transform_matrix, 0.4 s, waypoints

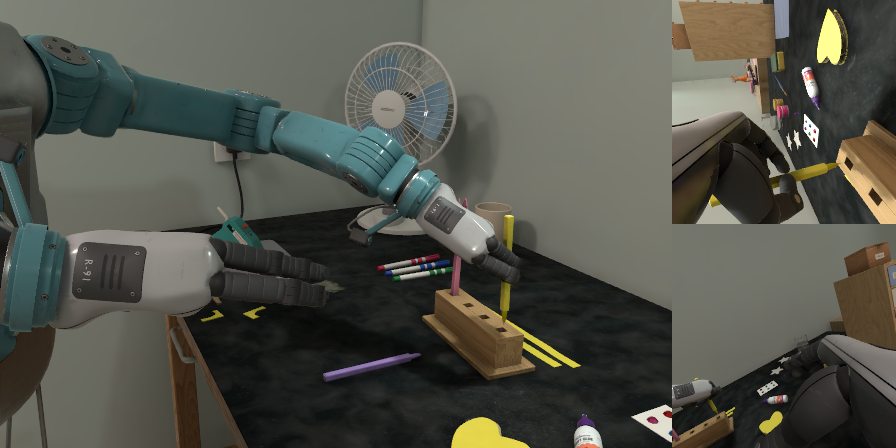R 471 38 228, 18 89 -42, 98 -12 15, 96, tips 15 -12 123, 21 106 124, 4 106 125. L 641 383 123, 59 47 -65, -65 75 -5, 0, tips 18 -35 106, 19 -54 108, 7 -44 65. Camera 685 -344 402, -33 90 -29, 94 35 0
right matrix: -0.082 0.981 0.175 0.471 0.440 -0.122 0.890 0.038 0.894 0.150 -0.422 0.228; gripper: 0.096; thumb: 0.015 -0.012 0.123; index: 0.021 0.106 0.124; middle: 0.004 0.106 0.125
left matrix: -0.466 -0.655 0.595 0.641 -0.455 0.754 0.474 0.383 -0.759 -0.049 -0.649 0.123; gripper: 0.000; thumb: 0.018 -0.035 0.106; index: 0.019 -0.054 0.108; middle: 0.007 -0.044 0.065

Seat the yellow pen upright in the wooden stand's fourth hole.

left matrix: -0.485 -0.656 0.579 0.641 -0.440 0.755 0.486 0.383 -0.756 -0.019 -0.655 0.117; thumb: 0.018 -0.037 0.105; index: 0.019 -0.051 0.106; middle: 0.007 -0.044 0.066
